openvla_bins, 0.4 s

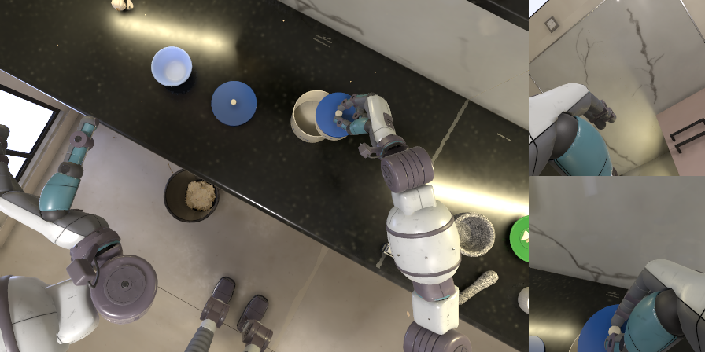R 201 -161 933, -55 -15 82, 36 -93 7, 3, tips 22 42 153, 24 74 155, 9 56 79. L -313 -62 503, -4 -99 12, 99 -5 -10, 119, tips 21 13 152, 30 -130 154, 6 -130 154. Camera 1158, 0 -6 -100

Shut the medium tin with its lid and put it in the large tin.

131 124 130 128 127 128 0 128 128 128 128 128 128 128 128 128 128 128 128 128 128 128 255 128 128 128 128 128 128 128 128 128
